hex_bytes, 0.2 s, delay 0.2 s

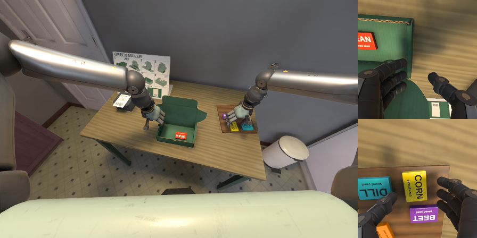R 345 603 417, -4 100 -1, -100 -4 -2, 68, tips 0 -45 145, 23 42 147, 0 42 147, -23 42 146. L -131 545 396, 5 97 25, -98 0 20, 36, tips 0 28 145, 23 -26 147, 0 -26 147, -23 -26 146. Base. Camera 1459, 0 80 59, 100 0 0

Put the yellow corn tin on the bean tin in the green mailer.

7FD80388780080080087580082A8008007E78008007E78008007E7800800800800800800800B74800800800800800800800800800800800800800800800
